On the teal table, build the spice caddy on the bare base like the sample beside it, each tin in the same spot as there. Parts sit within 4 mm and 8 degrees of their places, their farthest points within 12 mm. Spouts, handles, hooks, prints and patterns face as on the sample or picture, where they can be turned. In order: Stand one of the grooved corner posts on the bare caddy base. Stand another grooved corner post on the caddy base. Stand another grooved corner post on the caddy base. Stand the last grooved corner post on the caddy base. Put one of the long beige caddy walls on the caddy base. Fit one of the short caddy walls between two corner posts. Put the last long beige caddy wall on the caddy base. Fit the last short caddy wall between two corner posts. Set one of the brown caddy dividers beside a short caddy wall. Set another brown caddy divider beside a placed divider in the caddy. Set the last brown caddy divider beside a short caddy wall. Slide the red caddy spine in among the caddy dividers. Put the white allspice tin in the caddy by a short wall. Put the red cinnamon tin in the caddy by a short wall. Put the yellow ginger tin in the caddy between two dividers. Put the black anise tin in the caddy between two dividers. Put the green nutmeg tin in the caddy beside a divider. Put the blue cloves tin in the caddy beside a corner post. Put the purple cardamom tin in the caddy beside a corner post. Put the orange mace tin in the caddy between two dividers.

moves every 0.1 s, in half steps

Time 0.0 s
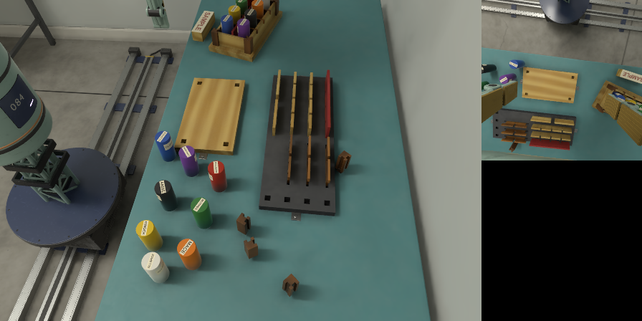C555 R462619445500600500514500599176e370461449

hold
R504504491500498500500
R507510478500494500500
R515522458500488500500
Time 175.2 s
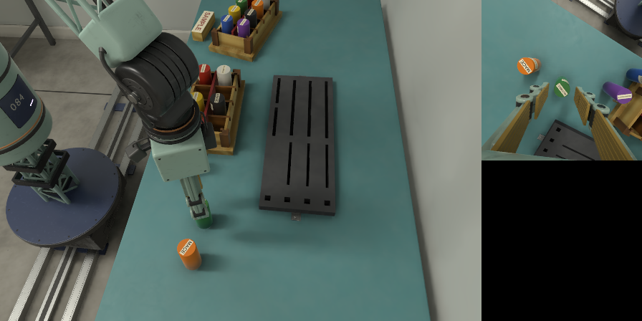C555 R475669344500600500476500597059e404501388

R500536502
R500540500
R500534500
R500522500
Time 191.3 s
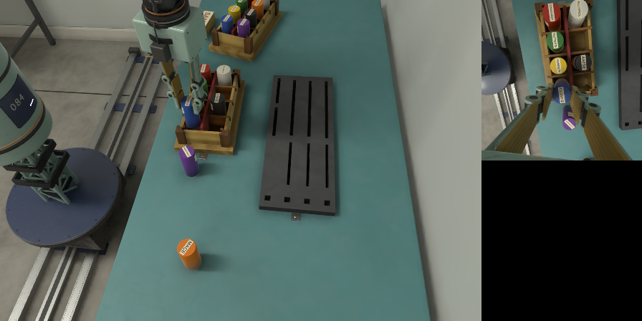C555 R466664409500600501592500462038e401483426

R500552500
R500536500
R500524500
R498510500
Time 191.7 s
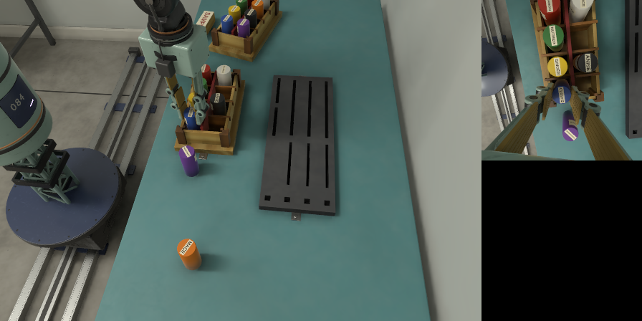C555 R467673409500600500592500462038e406488424

R500506500500500500513
hold
hold
hold
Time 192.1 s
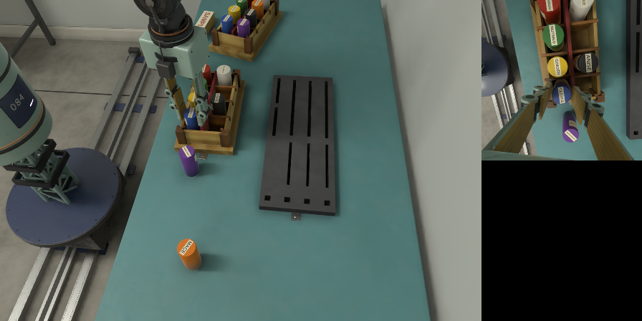C555 R467674409500600500592500462052e407488424

hold
hold
R500484500
R500468500
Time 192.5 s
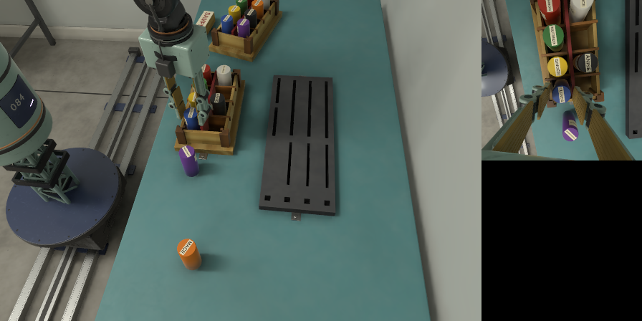C555 R467672409500600500592500462051e406488424

R498450499
R499446494
R498460476500496500500
R499482451500494500508
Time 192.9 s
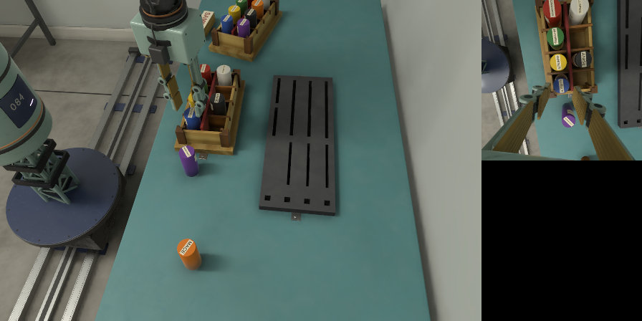C555 R466662406501600500593499463051e399482425

R496510423500492502500
R495524407500490502500
R495528407498490500500
R496522423498492499500
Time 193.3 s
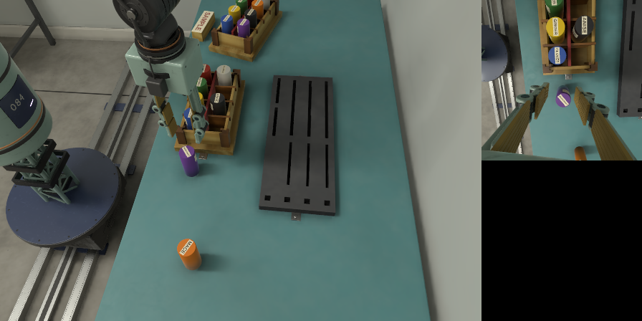C555 R465666387500600501595501470059e401486413

R496516448498494499500
R499512467496496499500
R499504486
hold
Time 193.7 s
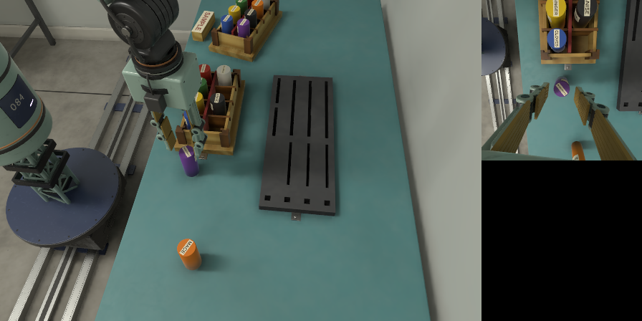C555 R465669381500600500596500472059e401488408

R500500500498500500500
hold
R500502502
R500510502
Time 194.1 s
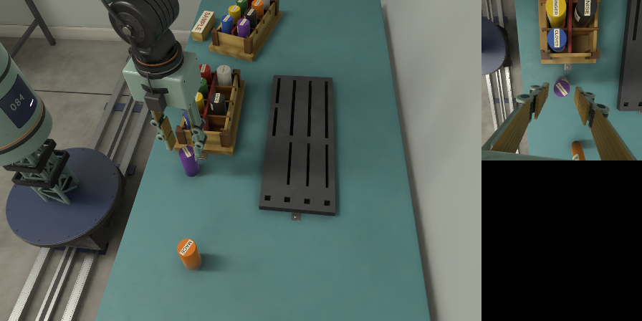C555 R465669381500600500596500472059e401488408

R500520500
R500534500
R500540500
R500534500
